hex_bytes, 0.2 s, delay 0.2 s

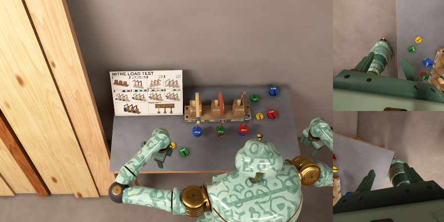R 655 1750 741, 3 100 -5, 49 -6 -87, 78. L -88 1651 652, 2 100 -6, 33 5 94, 78. Base. Camera 1961, -4 87 49, 100 5 0

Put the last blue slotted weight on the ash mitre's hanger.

80080080080080080049D7FE7FC7FF8008008004A98637D784C
